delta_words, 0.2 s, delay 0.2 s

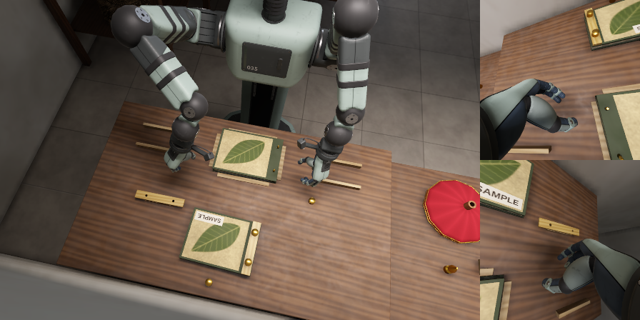R -149 924 398, 24 93 28, -78 36 -51, 29, tips 13 11 104, 12 68 105, 5 36 62, -8 34 55. L 219 923 373, -40 86 33, -26 -45 85, 42, tips 13 -12 105, 20 -66 105, 5 -66 105, -8 -34 55. Base. Camera 1020, 2 91 40, 100 -2 0

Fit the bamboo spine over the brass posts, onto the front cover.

R left 23 down 1 near 26 ccw 14 tipleft 10 open 1t500500500i500500500m500500500r500500500 L right 13 near 19 tipnear 8 cw 15 tipright 4 open 1t500500500i500499500m500500500r500500500
